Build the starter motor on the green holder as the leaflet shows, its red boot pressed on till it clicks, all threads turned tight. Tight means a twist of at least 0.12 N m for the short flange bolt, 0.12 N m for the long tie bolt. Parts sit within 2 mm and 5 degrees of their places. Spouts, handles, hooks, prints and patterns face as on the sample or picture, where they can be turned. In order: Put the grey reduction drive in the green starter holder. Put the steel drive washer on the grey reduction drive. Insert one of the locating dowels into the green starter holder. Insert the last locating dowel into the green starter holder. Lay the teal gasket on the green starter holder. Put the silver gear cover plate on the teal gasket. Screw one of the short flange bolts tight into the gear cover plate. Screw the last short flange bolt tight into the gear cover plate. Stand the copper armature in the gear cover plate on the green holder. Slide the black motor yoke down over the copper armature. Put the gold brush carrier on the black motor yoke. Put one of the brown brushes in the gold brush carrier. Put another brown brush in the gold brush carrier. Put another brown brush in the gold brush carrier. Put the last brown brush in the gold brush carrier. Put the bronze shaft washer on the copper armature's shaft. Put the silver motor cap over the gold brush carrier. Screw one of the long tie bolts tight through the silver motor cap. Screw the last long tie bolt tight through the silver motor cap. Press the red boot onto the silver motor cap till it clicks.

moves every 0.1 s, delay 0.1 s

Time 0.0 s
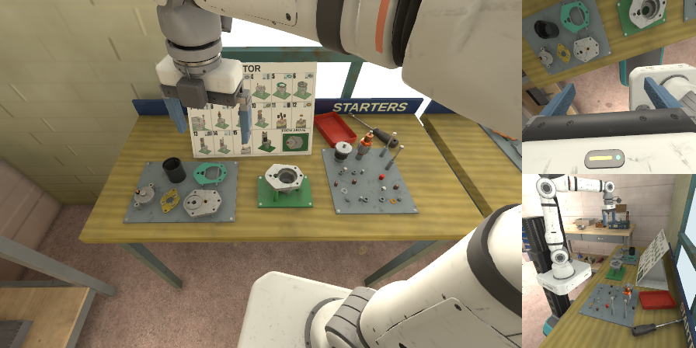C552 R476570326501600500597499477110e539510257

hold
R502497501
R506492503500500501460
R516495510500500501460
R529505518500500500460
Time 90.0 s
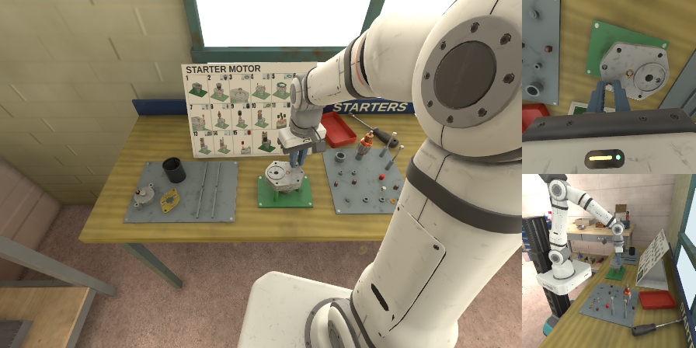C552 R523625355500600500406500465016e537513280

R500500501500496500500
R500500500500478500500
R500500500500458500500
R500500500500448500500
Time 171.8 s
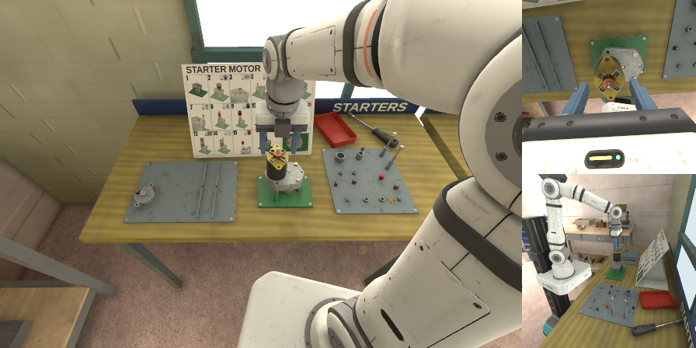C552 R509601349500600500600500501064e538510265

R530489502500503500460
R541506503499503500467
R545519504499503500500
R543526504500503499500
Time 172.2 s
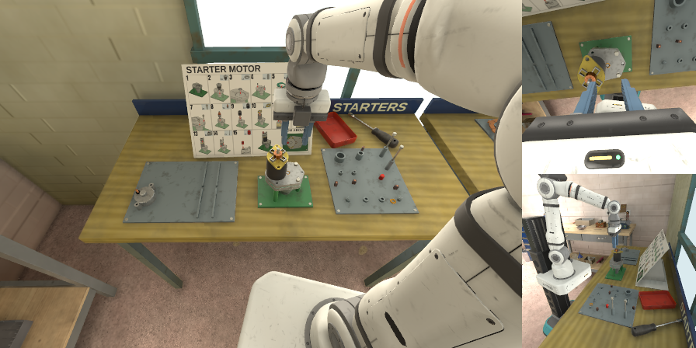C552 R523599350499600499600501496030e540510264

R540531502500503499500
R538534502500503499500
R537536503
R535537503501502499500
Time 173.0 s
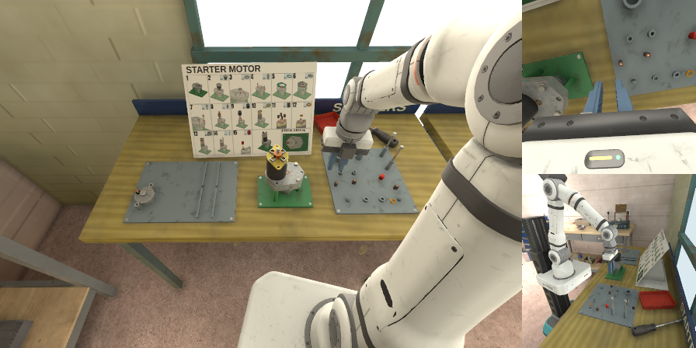C552 R553630352500600499599500489019e546514280

R510528501
R505522500500501500500
R502513500
R500506500
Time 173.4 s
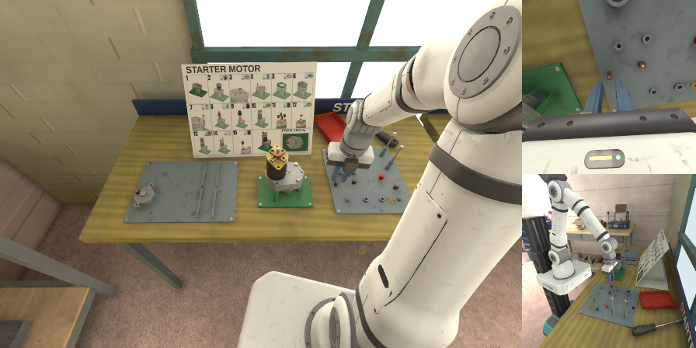C552 R557641352500600499599500487019e548516288

hold
R500500500
hold
hold
R500503500500499500500
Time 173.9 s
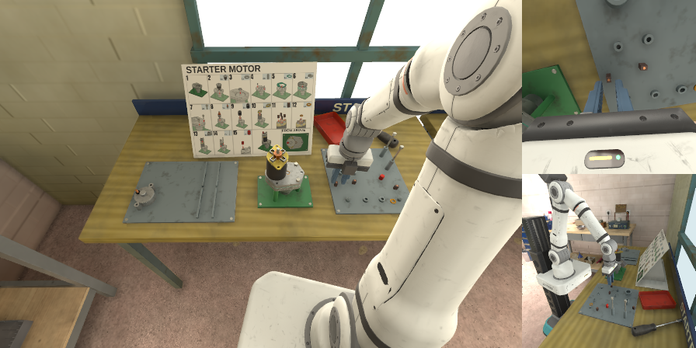C552 R557642352500600499599500487019e548516288

R500507500500498499500
R500509500500498499500
R500508500
R500506500
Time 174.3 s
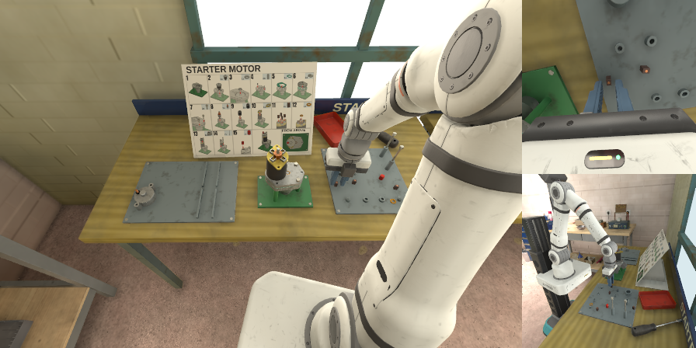C552 R557645352501600499599499489019e548517290

R500505500
hold
hold
R500499500500500500481
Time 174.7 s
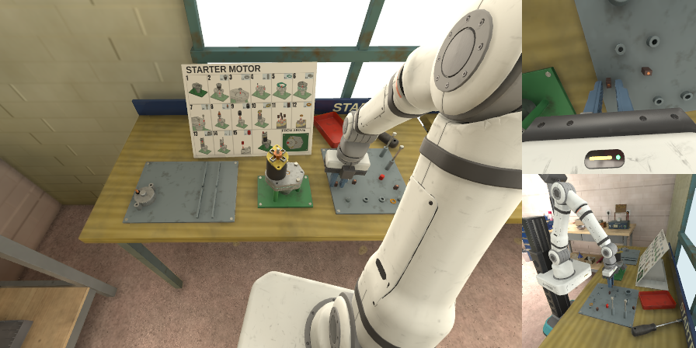C552 R557646352501600499599499489019e548517291

hold
hold
hold
hold
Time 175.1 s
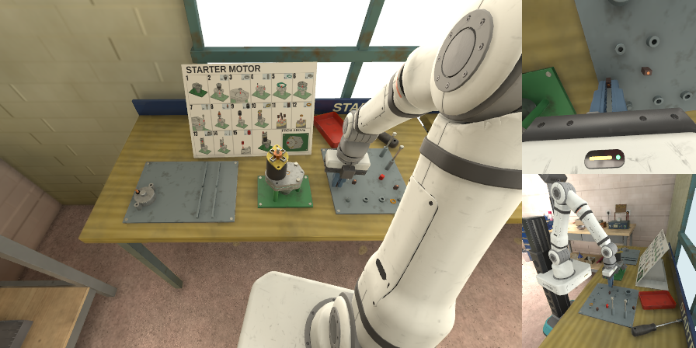C552 R557646352501600499599499489007e548517291

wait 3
R500497500
R500493500
R498486499500503500500
R494479499500507500500
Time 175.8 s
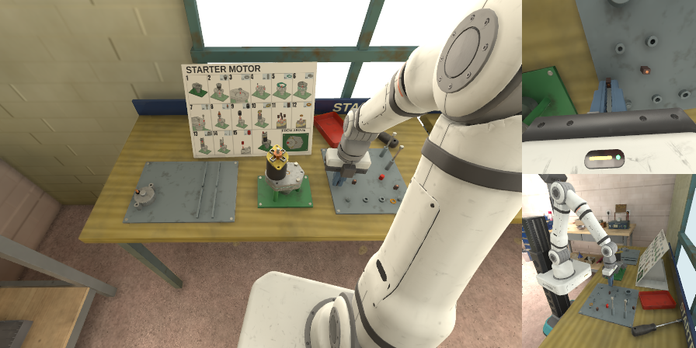C552 R557643352501600499599499488007e547516289

R486469498500510500500
R478461496500511500500
R472458495500510501500
R468458495500510501500
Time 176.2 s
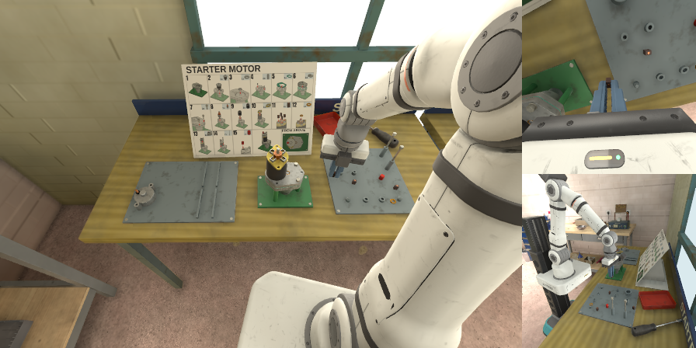C552 R548628351501600500596499473007e544512277

R465460495500510500500
R464461495500509500500
R463463495500509501500
R462464495500509501500
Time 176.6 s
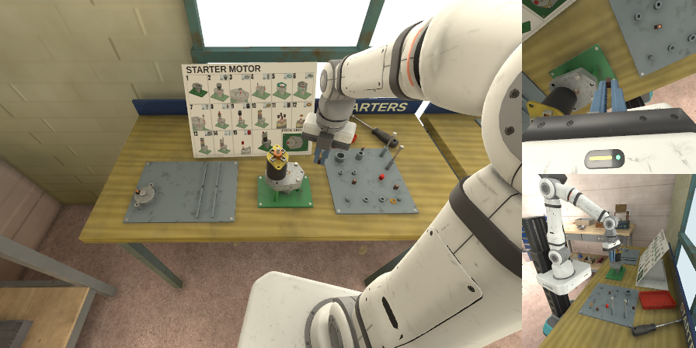C552 R533611349501600500591499459007e541510266

R460466494499510501500
R459468494499511501500
R458473494500512500500
R459479494500513500500
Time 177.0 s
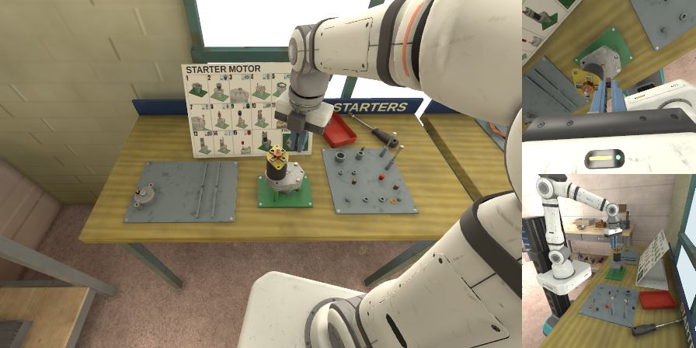C552 R515597346501600500583499445007e540510261

R467495496500514501500
R478509498500514501500
R489515499500509501500
R496513499
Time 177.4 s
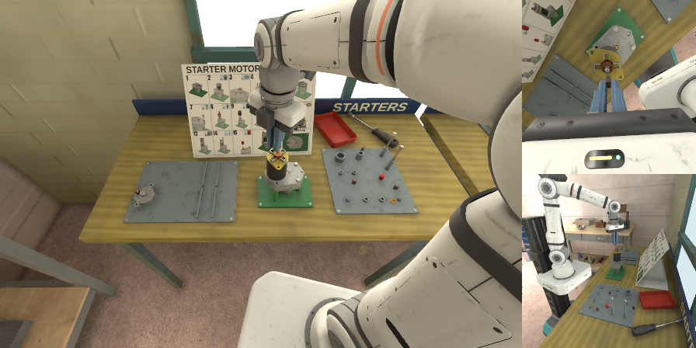C552 R505598345501600500572499431007e538510263

R500509500
R501505501
R500502500
hold
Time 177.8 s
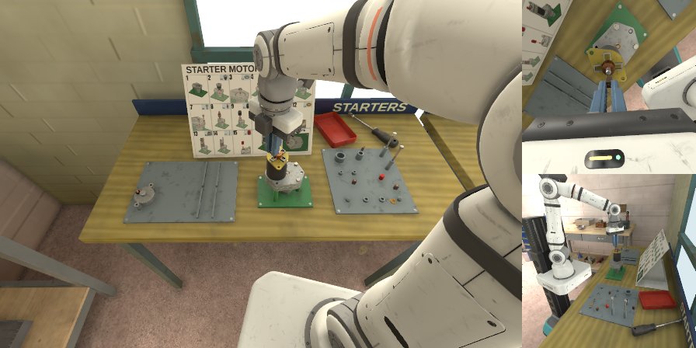C552 R505601345500600500572500431007e538510264

R500500500
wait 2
R500503500
R500507499
R500508500
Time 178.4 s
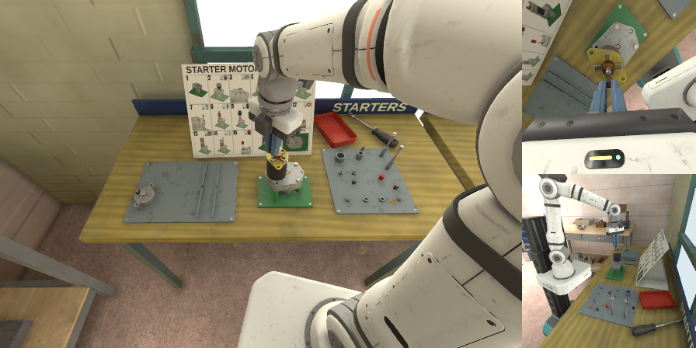C552 R505602345500600500572500431007e538510264

R500507500
R500507500
R500506500
R500506500
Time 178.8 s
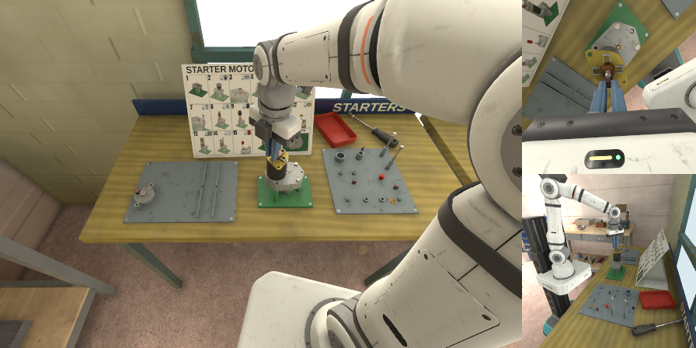C552 R505605345500600500572500431007e537511265

R500506500
hold
hold
R500501500
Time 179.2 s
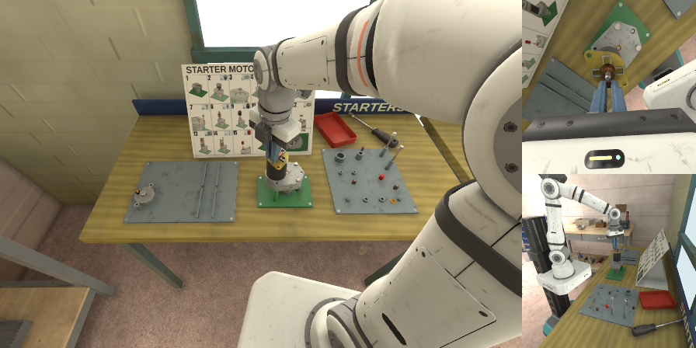C552 R505607345500600500572500431007e537511266

R500500500500500499510
R500500500500500499507
hold
hold
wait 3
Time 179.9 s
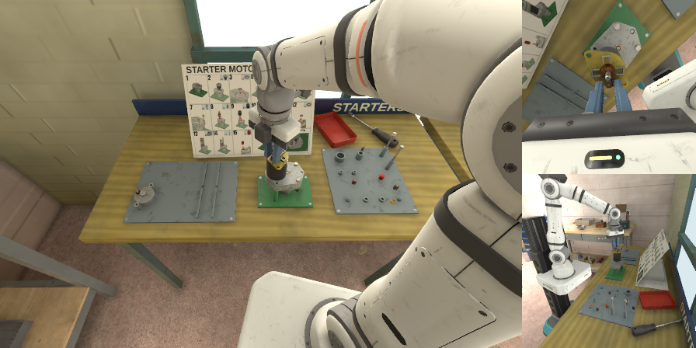C552 R505607345501600500572499431017e537511266

hold
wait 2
R500496500
R500492500
R500487500
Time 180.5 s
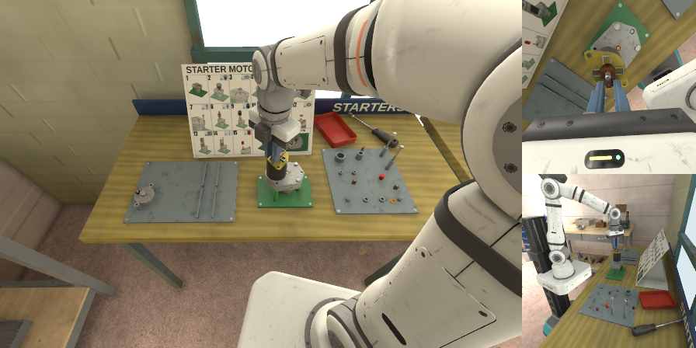C552 R505606345501600500572499431014e537511265

R501484500500502500506
R507484500500508500500
R516487500500514501500
R530494501500517501500
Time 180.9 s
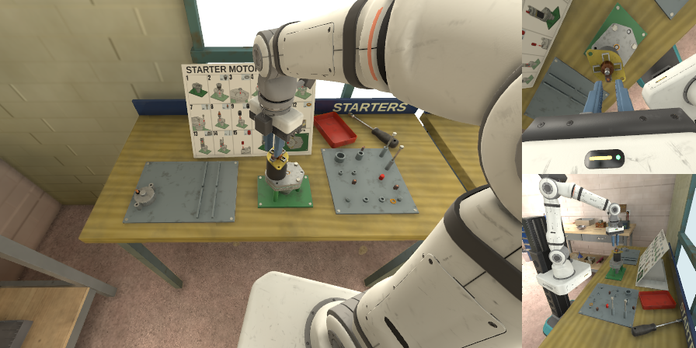C552 R507599345501600500566499425020e539510262

R541502502500517500500
R548509503499516500500
R552513503500515500500
R553516503500514499500
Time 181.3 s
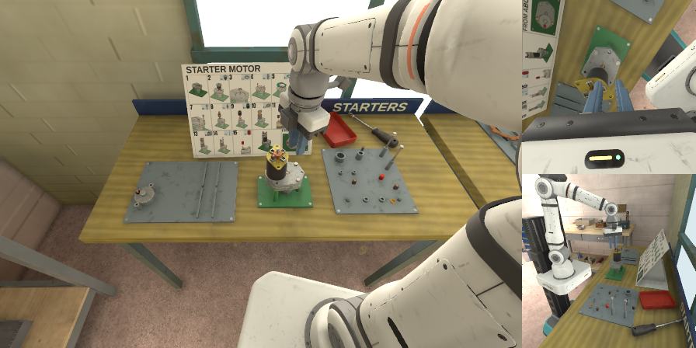C552 R525601346500600499546499411020e541510260

R553518502500513499500
R552520503500512499500
R552521503500511499500
R552521503500511499500
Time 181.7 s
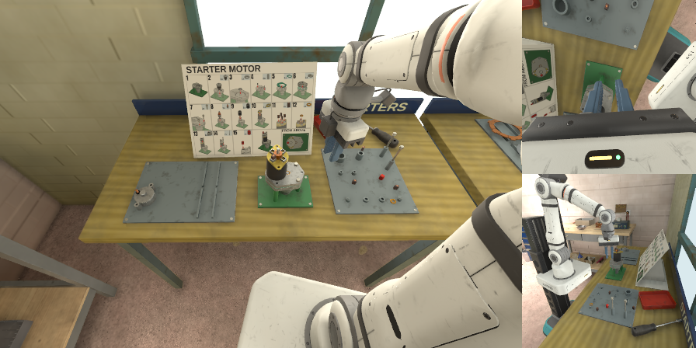C552 R547609347500600499528499404020e543510264

R551522503500511499500
R551523502500511499500
R551524502500511499500
R551525503500511499500
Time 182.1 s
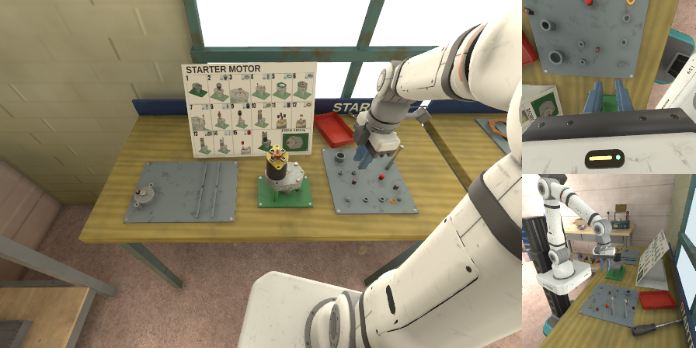C552 R569618348500600499512499401020e548512272

R550526503500512500500
R549527503500513500500
R548527503500514499500
R543527503500515499500
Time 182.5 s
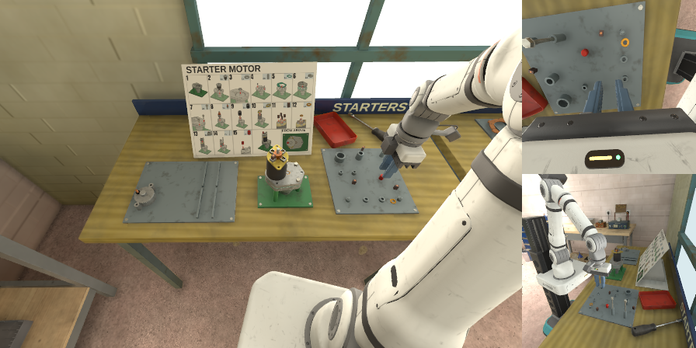C552 R590629349499600499493499400020e558516284

R536526502500515499500
R525522502500514499500
R515517501500513499500
R506511500501508499500
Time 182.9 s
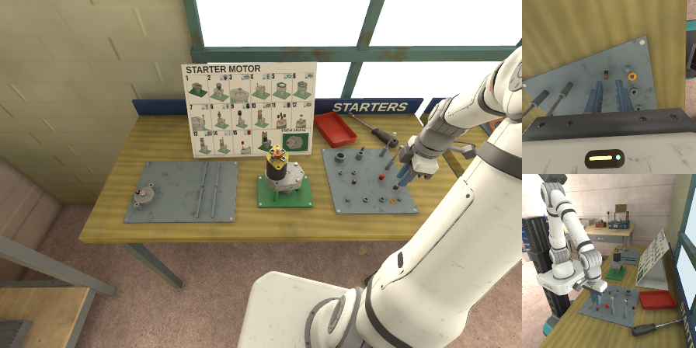C552 R604640350500600499472499404020e566520291

R502506500
R500502500500500500500
hold
hold
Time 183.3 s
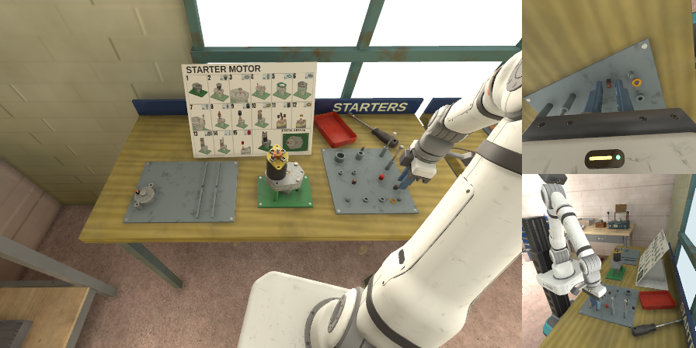C552 R605642350500600499467499406020e567521292

hold
R500504500500498500500
R500508501500496500500
R500509501500496500500
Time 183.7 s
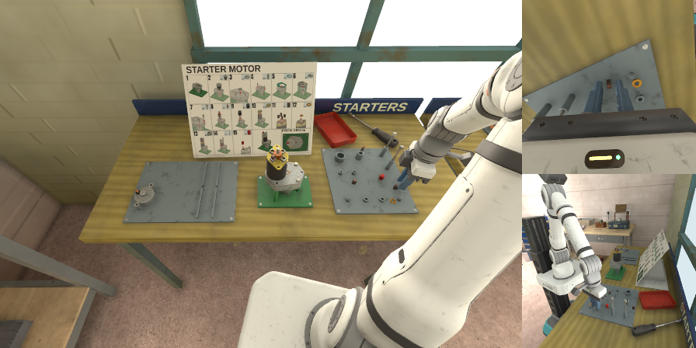C552 R605644350500600499470499405020e568521293

R500508500
R500506499
R500504500
R500502500
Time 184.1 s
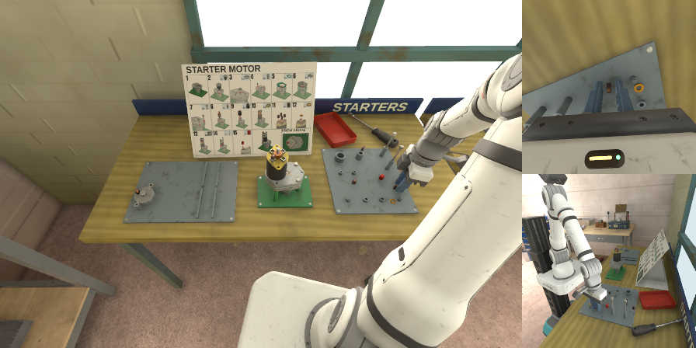C552 R605646350500600499471499404020e569522294

hold
R500500500500500500480
hold
hold
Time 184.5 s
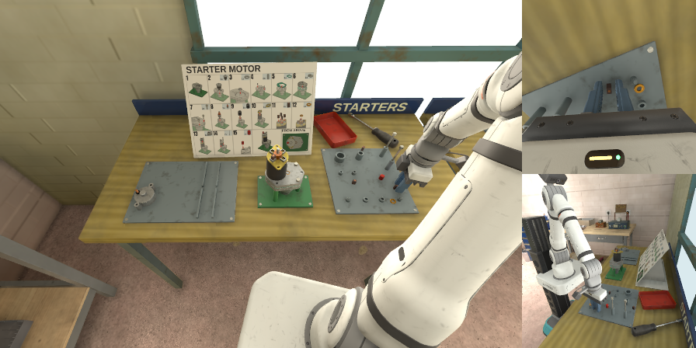C552 R605647350500600499471499404013e569522294

hold
hold
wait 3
R500497500
R499493500
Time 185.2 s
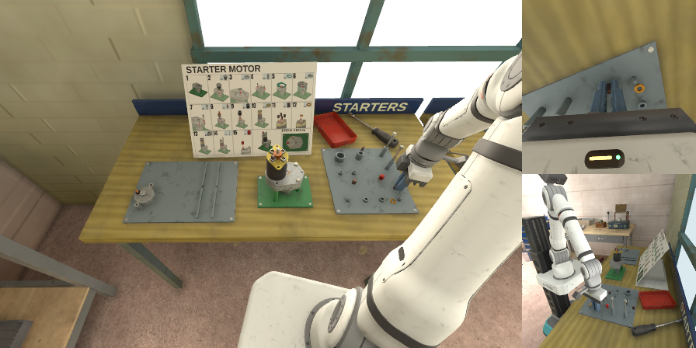C552 R605647350500600499471499404007e569522294

R495488500500494500500
R489483500500488500500
R478477500500485500500
R467472501500485500500
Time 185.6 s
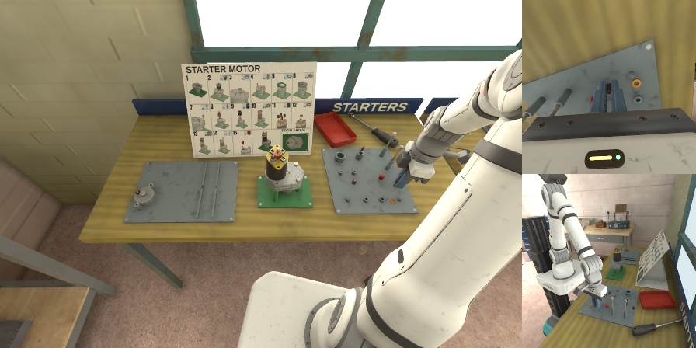C552 R601641350500600499483499402007e564519290

R459470501500485500500
R457471501500486500500
R456472501500488501500
R455474501500488501500
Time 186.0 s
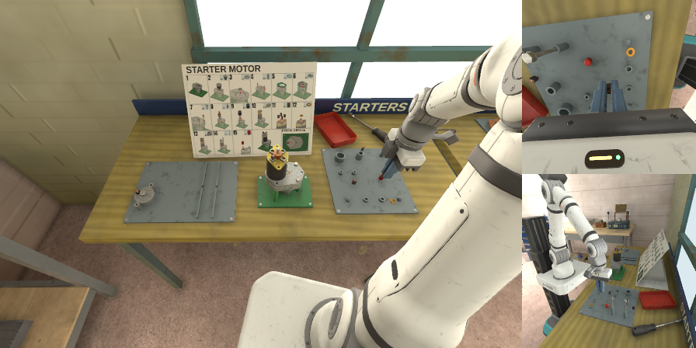C552 R584628351501600500504500400007e553514280

R454475501500489501500
R454475501500489501500
R453475502500489501500
R453475502500490501500
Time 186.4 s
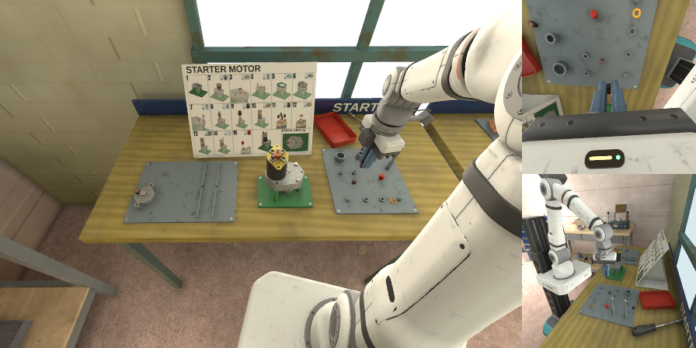C552 R565617351501600500521500402007e546511271

R453476502500490500500
R453477502500489500500
R452478502500488501500
R452479502499488501500
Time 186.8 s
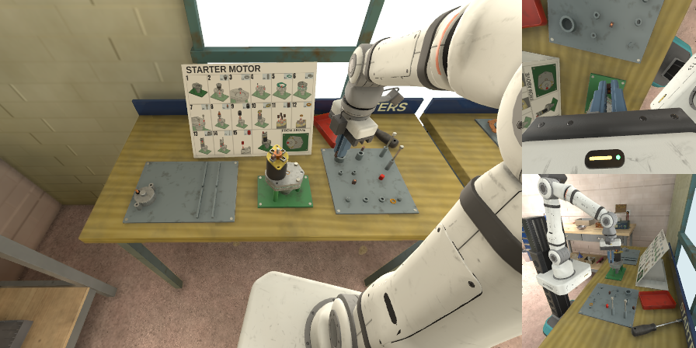C552 R544607352501600500536500407007e542510266

R452480502499488501500
R452482502500487501500
R456485501500486501500
R461489501500485501500
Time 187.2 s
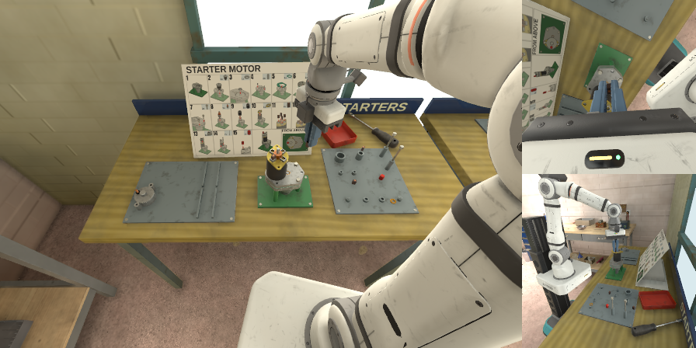C552 R524599353501600500554499416007e540510266

R471497502500484501500
R481504502500484500500
R491509501500490500500
R497511500
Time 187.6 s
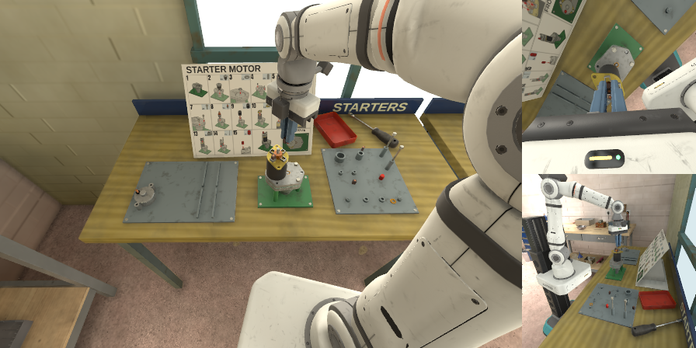C552 R513598353501600500571499430007e538511268

R500508499
R500505500
hold
hold
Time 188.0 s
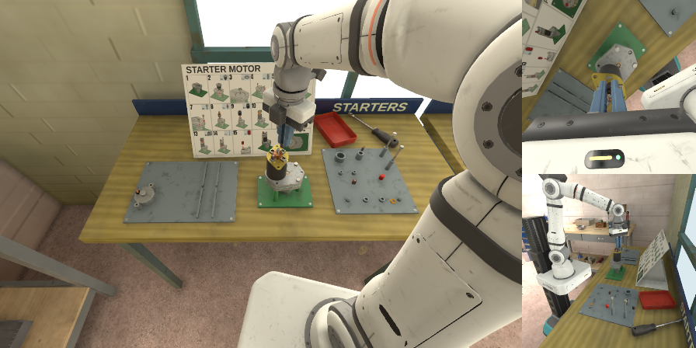C552 R512601353501600500572499430007e538511269

hold
R501503500
R501507500
R500508500
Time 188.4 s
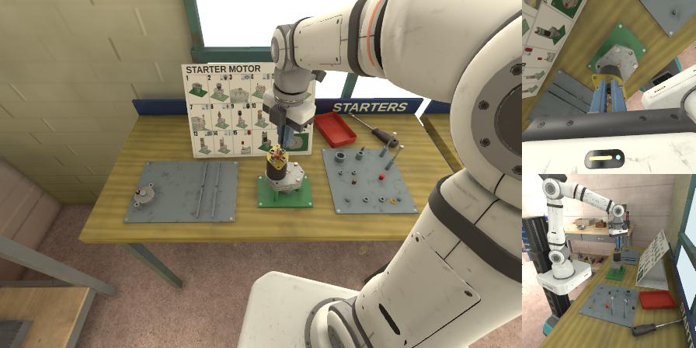C552 R513603353500600500572499430007e537511269

R500508499
R500507499
R500506500
R500506501
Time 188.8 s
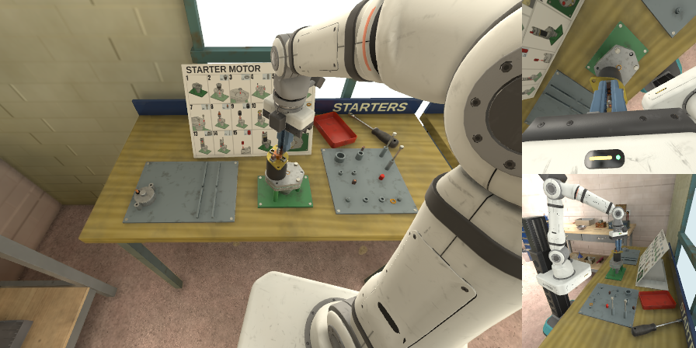C552 R513606353501600500572499430007e537511270

R500506500
R500504500
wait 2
R500501500
R500500500500500500510
R500500500500500500507
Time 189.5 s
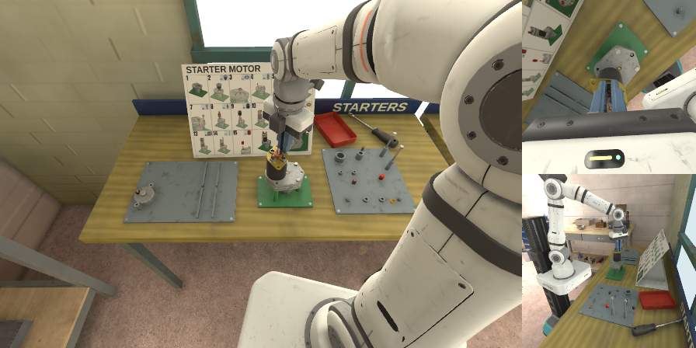C552 R513607353501600500572499430007e537511271

hold
hold
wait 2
R500496500
R500491500
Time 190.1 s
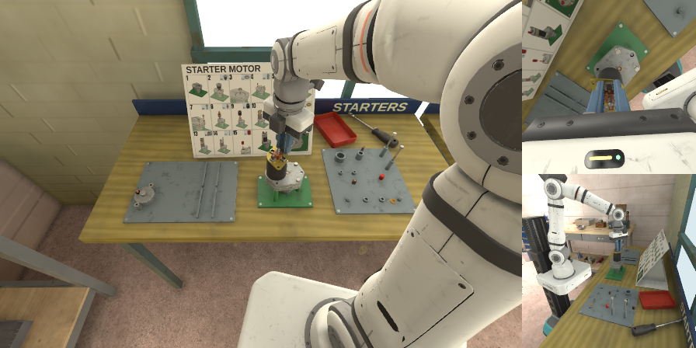C552 R513607353501600500572499430014e537511271

R500486500
R501484500500501500506
R506486500500508500500
R513492500500515500500
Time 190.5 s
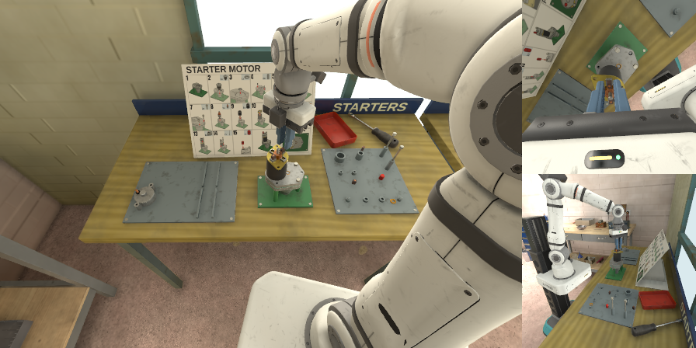C552 R513601353501600500570499429015e538511268

R524501501500518500500
R535511501500518500500
R544520502500519500500
R548525502500518500500
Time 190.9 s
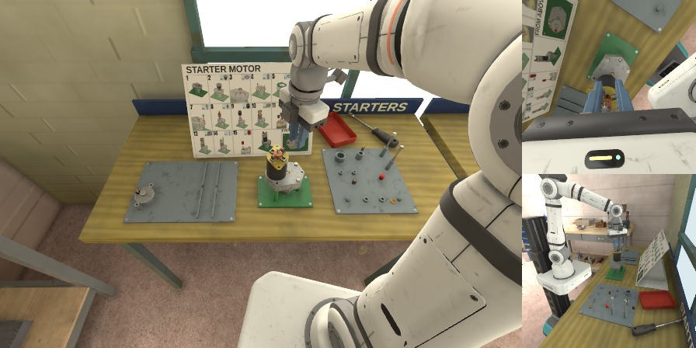C552 R525603353500600500549500413020e540511268

R549528502500517500500
R548530502500516499500
R548532502500515499500
R547534502500515499500
